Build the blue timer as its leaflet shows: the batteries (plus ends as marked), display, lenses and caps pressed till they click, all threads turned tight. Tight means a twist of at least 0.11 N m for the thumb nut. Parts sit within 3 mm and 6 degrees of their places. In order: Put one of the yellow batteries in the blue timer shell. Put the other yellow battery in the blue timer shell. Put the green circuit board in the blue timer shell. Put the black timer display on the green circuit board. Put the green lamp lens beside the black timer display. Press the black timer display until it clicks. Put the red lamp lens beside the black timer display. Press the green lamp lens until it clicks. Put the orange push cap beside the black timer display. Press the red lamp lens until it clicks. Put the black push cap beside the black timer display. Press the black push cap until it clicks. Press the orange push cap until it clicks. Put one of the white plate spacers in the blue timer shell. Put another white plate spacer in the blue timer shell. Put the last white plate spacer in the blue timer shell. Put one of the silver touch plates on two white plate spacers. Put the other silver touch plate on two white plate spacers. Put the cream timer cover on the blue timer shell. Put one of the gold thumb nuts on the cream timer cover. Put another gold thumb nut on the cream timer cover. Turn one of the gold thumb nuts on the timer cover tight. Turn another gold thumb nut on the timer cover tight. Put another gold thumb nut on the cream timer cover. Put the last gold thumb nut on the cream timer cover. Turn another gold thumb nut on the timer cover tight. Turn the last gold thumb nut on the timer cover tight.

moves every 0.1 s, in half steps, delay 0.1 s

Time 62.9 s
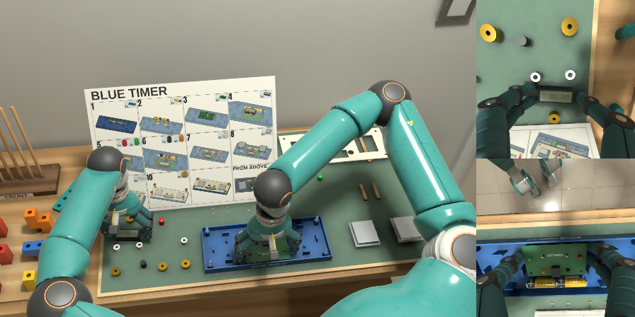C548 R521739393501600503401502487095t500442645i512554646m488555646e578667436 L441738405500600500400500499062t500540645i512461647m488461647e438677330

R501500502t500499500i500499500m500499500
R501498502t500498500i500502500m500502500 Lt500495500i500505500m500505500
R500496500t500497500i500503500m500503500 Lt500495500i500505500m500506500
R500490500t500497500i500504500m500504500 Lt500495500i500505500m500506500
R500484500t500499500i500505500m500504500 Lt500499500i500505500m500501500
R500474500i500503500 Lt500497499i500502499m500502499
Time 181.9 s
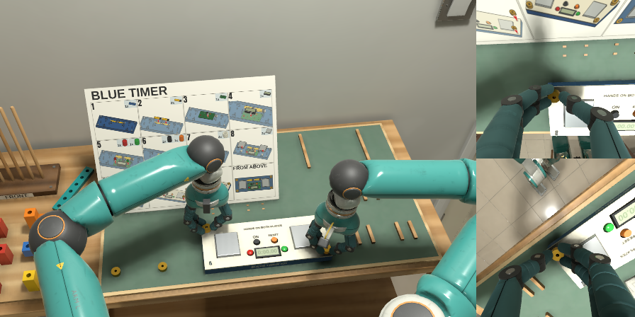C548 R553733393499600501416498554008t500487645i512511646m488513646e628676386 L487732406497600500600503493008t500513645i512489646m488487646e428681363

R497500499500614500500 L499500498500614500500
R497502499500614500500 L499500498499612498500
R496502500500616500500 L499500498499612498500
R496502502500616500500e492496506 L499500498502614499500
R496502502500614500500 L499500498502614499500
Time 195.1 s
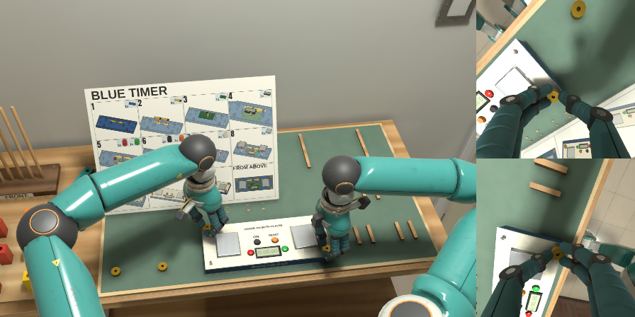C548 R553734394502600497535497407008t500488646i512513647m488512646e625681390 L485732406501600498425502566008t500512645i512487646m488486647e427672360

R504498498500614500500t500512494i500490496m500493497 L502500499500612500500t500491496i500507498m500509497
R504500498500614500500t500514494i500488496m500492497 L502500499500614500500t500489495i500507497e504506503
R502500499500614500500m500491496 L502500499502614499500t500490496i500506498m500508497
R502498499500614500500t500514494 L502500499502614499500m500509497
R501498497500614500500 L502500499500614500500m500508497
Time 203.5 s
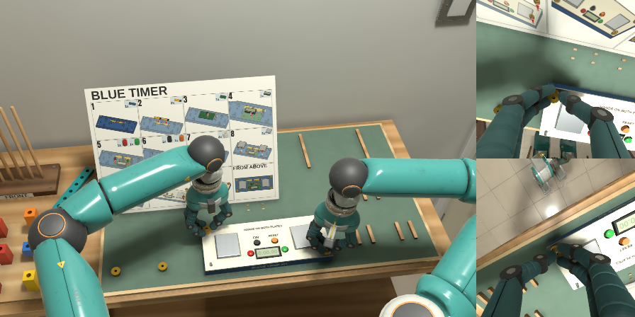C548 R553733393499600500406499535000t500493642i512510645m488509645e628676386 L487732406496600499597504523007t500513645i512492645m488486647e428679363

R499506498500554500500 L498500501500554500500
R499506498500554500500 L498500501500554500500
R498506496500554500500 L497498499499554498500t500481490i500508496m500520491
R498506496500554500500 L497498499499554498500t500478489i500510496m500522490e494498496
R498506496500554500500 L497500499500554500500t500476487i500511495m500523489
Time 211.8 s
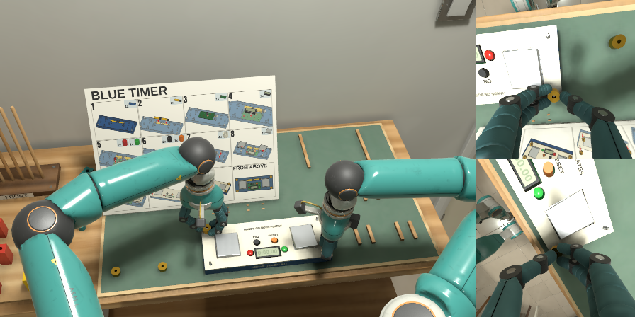C548 R553733392501600502527498596000t500493642i512510645m488509645e627676387 L485732406502600500400502506010t500514645i512487646m488486646e426669359

L501498502500554500500t500474485i500521490m500521490
L501498502500556500500t500475486m500520491
L501498502500556500500
L501498502500554500500
L500500500500546500500
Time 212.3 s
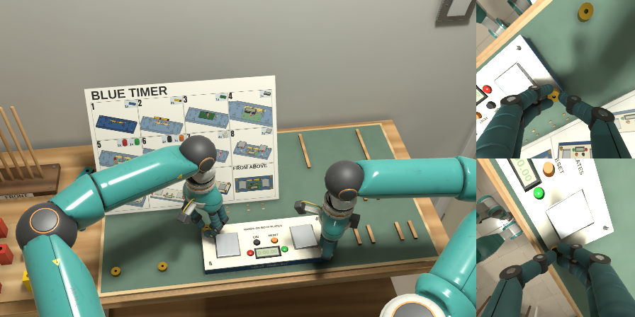C548 R553733392501600502527498596000t500493642i512510645m488509645e627676387 L485732406501600498417502555006t500512644i512488646m488490645e427671360

L500500500500500500500
hold
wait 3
Rt500517491 Lt500476487m500517492
R500498500t500514493i500487494m500488494 L500498500t500488495i500510496m500509497
Rt500503499i500496498m500497498 L500496500t500501500i500500501m500500501
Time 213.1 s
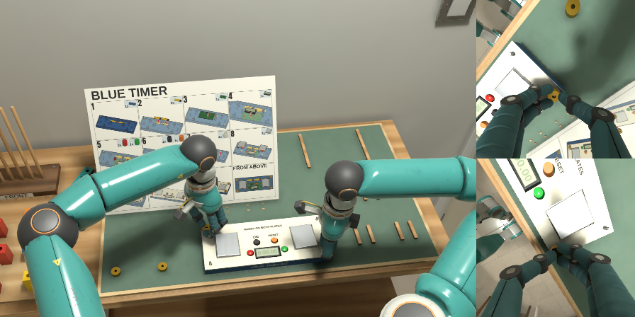C548 R553733393501600502527498596000t500493642i512510645m488509645e627676387 L485733406501600498422502563006t500512644i512488646m488489646e427672360

R500496500t500491503i500505501m500507501 L500494500t500502500i500498500m500499500
R500494500t500488503i500508501m500510501 L500494500t500503500i500498500m500498500
Rt500486503i500510502m500511502 Lt500502500i500498499m500497499
R500498500t500492502i500506501m500506501 L500498500i500498499
Lt500500499
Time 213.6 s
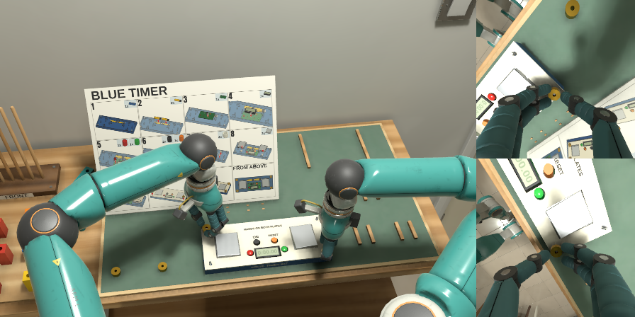C548 R553732393502600502527498596019t500481645i512518646m488518646e626675387 L486731406501600498423502563013t500516644i512485646m488486646e427671360

Rt500501500 L500500500t500501500i500498500m500498500
R499498498t500501500 L500498500t500502500i500498500m500497500
R495488498 L496488500t500503501
R484480499500498500500 L487480501i500498501m500498501
R459484497500488500500 L464480503500496500500m500498501
R431492495500472500500 L440484504500490500500t500501501
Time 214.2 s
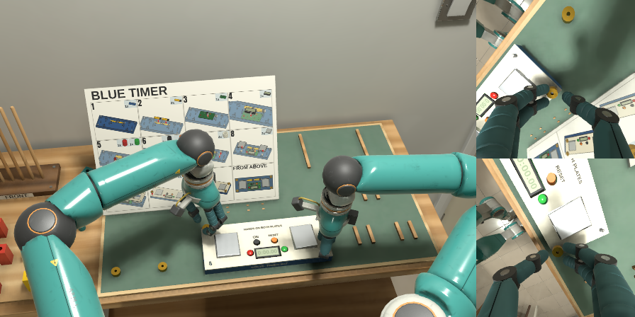C548 R550729392501600502525498597021t500481646i512519647m488518646e625675389 L484728406501600498422502563019t500519645i512482646m488482646e426670360

R404498492500448500500 L413488507500480500500
R385502490500426500500 L396490509501470502500
R377502487500416500500e371514554 L387490509501466502500
R377502487500414500500e370510538 L385490509501464502500
R377502487500416500500 L385488509501464502500
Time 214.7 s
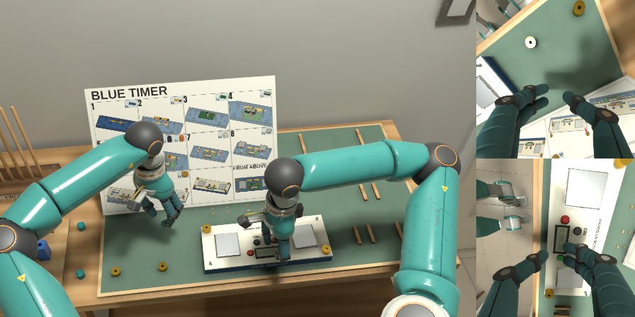C548 R525729390501600502473498596021t500481646i512519647m488518646e597679404 L460725408501600499411502545021t500520646i512481647m488482647e414669350

R378502489498416501500 L387490509499466503500
R378500489499414503500 L385488509501466502500
R378502489501414502500 L387490509501466502500
R378502489501414502500 L397490506501468502500
R380502490499418503500e392504473 L412490506501472502500
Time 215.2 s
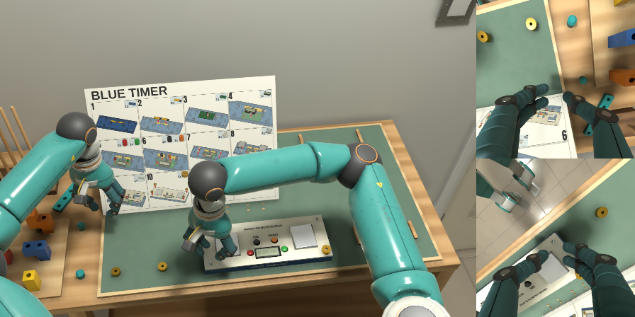C548 R487729387500600500408500539021t500481646i512519647m488518646e562682407 L426722411501600499401501510021t500520646i512481647m488482647e404670341

R398502490499428503500e411498471 L438494505501484502500e495492489
R420504493502442504500 L462496504501492502500e498496496
R450514497502464504500 L484496503e500498500
R475524498501482502500
hold
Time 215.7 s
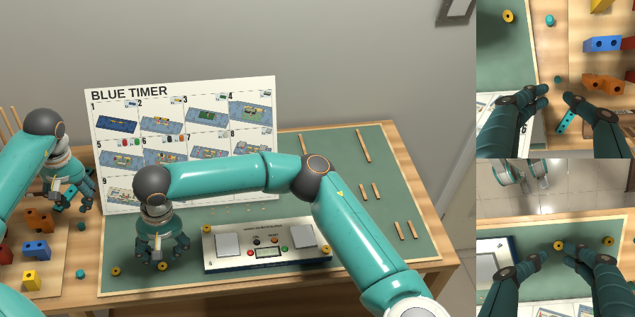C548 R465732385499600499401498487021t500481646i512519647m488518646e539683400 L414721412500600500400500499021t500520646i512481647m488482647e402670339

R500504500501498502500
R500500500
hold
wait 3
R500508500
R500516500
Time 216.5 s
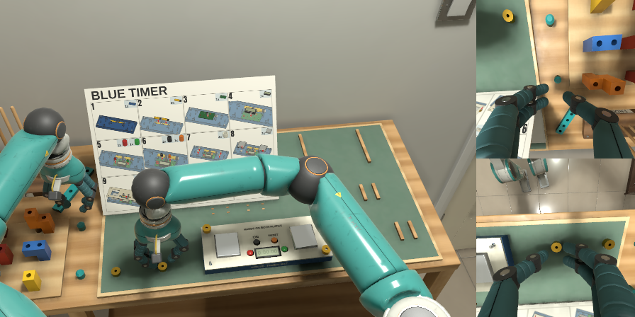C548 R465733385498600499401498486021t500481646i512519647m488518646e538685400 L414721412500600500400500499021t500520646i512481647m488482647e402669339

R499522498497500499500
R499526498
R500524500500500500500
R500518500
R500510500
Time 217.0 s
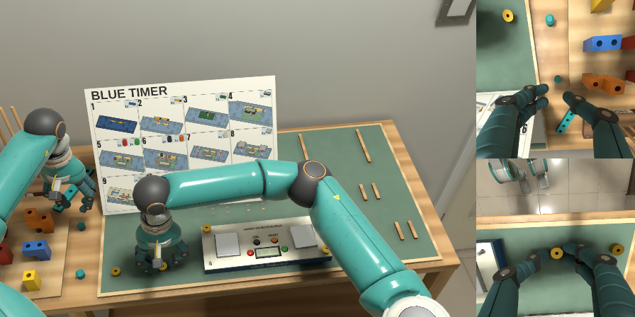C548 R464739385498600498401498486021t500481646i512519647m488518646e538688400 L414721412500600500400500499021t500520646i512481647m488482647e402669339

hold
hold
R500500500t500506500i500495500m500495500
R500496500
Ri500495500
Rt500503500i500495500m500495500
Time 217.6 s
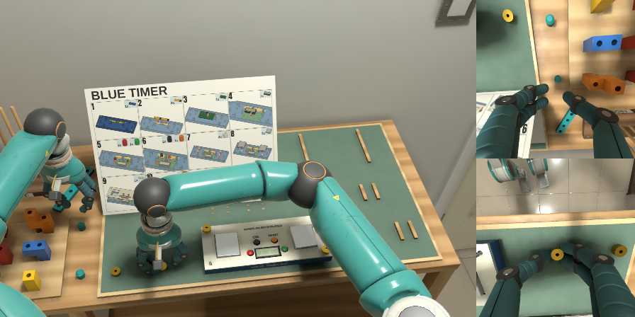C548 R464740385498600499401498485013t500485646i512516647m488515647e538689400 L414721412500600500400500499021t500520646i512481647m488482647e402669339

Rt500503498i500498499m500498499
Rt500507497i500496498m500496498
Rt500510495i500495497m500495497
Rt500510496i500494497m500494497
R500498500t500509497i500494498m500494498 L501500497
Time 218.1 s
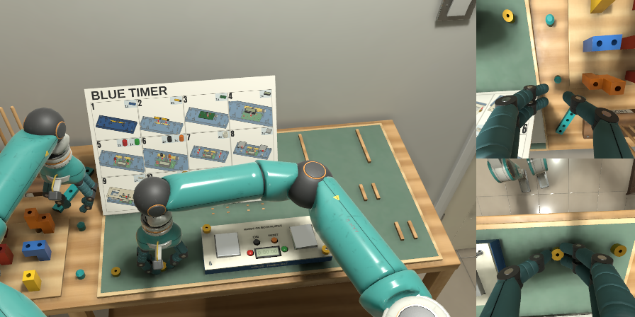C548 R464739385498600499401498486011t500486645i512515646m488514646e538688400 L414721412500600500400500499021t500520646i512481647m488482647e402669339

R500486500t500508497 L509502487
R501472502500496500500 L520504473
R506460504500482500500m500493498 L538508449
R518456505500466500500 L557514427499496498500
R542466514500450500500 L569516411
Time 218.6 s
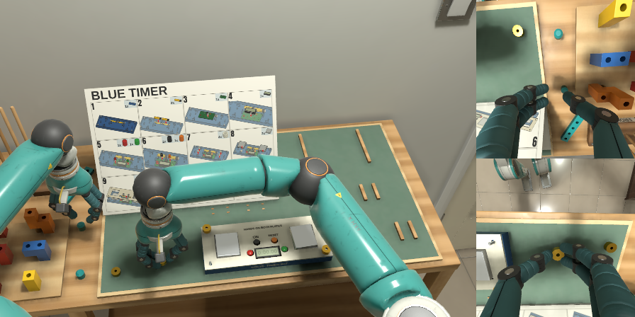C548 R465733386498600498403498476010t500487645i512514646m488514646e539686400 L420722404500600500400500499021t500520646i512481647m488482647e399669334

R566482524500438500500 L573518406501496497500
R589494534500424500500t500506498m500495498e582502530 L567520416500496496500
R604498538500414500500t500507498m500494498 L553524433498496496500
R611500539500408500500t500507497i500494498 L532528459
R612500541501406497500e611496515 L514528482
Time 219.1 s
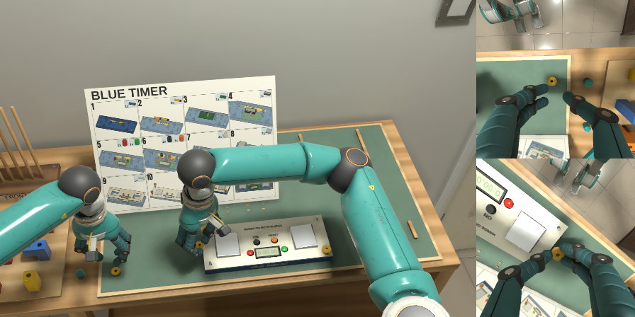C548 R485729392499600497433497426010t500487645i512514646m488514646e557685407 L436728383501600501400501495021t500520646i512481647m488482647e393668322

R610498541501406497500e608482505 L505518496
R609498540499406498500e609494498
R611500539500404500500e608502490 L500502500
R612500541500404500500
R612498541499406498500
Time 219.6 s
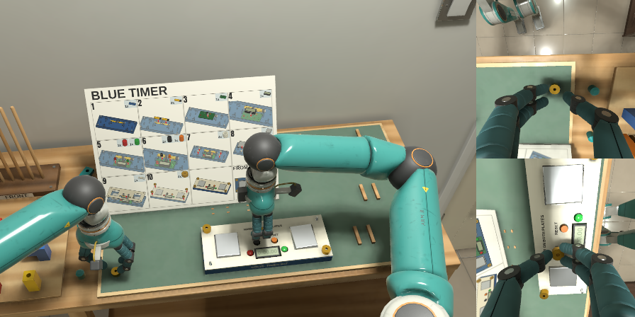C548 R519729404501600498525497403010t500487645i512514646m488514646e588685407 L438732381502600501400502495021t500520646i512481647m488482647e392670321

R609500540499406498500
R601498537500412500500
R590498531500424500500
R563500521500450500500
R537500514500476500500
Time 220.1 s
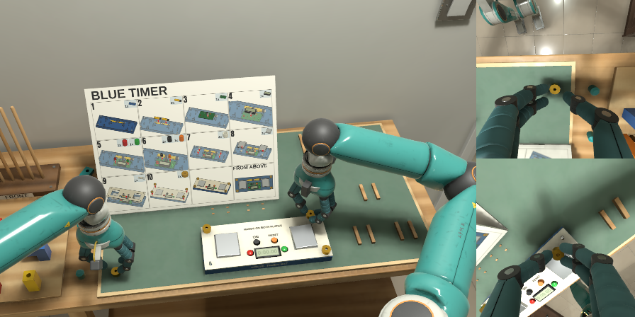C548 R546728413503600498586497449010t500487645i512514646m488514646e614685398 L438732381502600500400502495021t500520646i512481647m488482647e392670321

R517500508
R504500503501498497500
R500500500
hold
hold
